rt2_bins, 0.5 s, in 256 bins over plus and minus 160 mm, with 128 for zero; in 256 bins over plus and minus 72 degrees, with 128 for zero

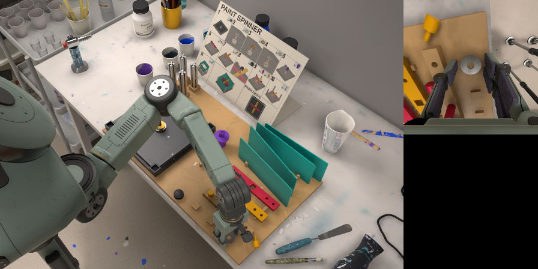R 520 -283 35, 0 0 -100, -100 9 0, 46. Camera 146 -634 1195, 37 48 -80, 78 -62 -1

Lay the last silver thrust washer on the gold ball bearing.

0 128 128 128 128 128 128 203
